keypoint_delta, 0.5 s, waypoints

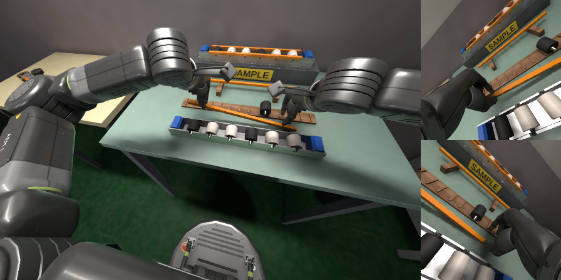R 223 337 318, 1 100 6, 17 -7 98, 16, tips 15 25 124, 15 69 126, 7 44 74, -10 40 66, -22 40 59. L -33 308 363, 2 100 5, -23 5 -97, 0, tips 16 -37 124, 16 -57 125, 6 -45 63, -10 -43 56, -22 -41 51. Base. Camera 386, -4 82 57, 100 4 0

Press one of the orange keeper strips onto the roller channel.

R499523491498501507498501498t500500500i500500499m500500500r500500500l500500499 L500500500499500496501500504t503473487i506528486m500501501r500500500l500500500 B500500500
